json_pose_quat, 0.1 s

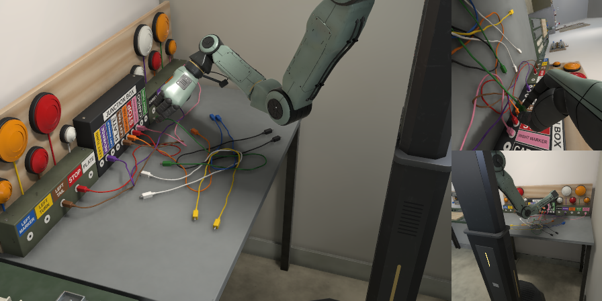R 641 -138 110, 64 3 -77, -5 100 0, 1, tips 21 42 148, 22 70 150, 8 54 76, -14 52 67. Base. Camera -56 1116 880, 30 -79 -54, -94 -35 -1
{"arm": {"position": [0.641, -0.138, 0.110], "rotation": [0.340, -0.021, 0.940, 0.010], "gripper": 0.001, "thumb": [0.021, 0.042, 0.148], "index": [0.022, 0.070, 0.150], "middle": [0.008, 0.054, 0.076], "ring": [-0.014, 0.052, 0.067]}, "base": [0.000, 0.000, 0.000]}

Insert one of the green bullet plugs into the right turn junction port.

{"arm": {"position": [0.665, -0.178, 0.099], "rotation": [0.340, 0.004, 0.940, 0.001], "gripper": 0.000, "thumb": [0.021, 0.055, 0.144], "index": [0.024, 0.056, 0.145], "middle": [0.008, 0.053, 0.077]}}
